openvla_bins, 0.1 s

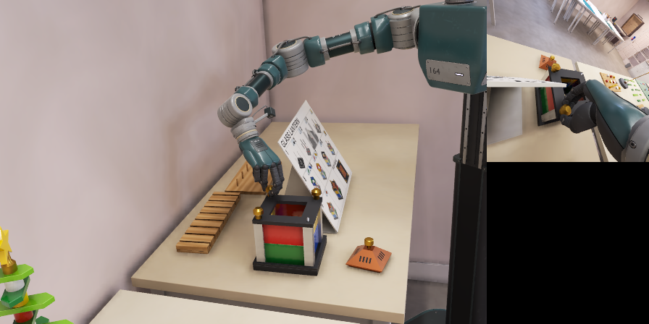R 68 68 1334, 9 92 37, 58 25 -77, 17, tips 14 32 124, 24 64 126, 6 63 125, -10 42 56, -21 41 52. Base. Camera 714, -9 -93 -36

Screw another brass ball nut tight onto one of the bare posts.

128 128 128 130 156 139 5 127 124 129 128 130 128 128 129 129 128 128 128 128 128 128 128 128 128
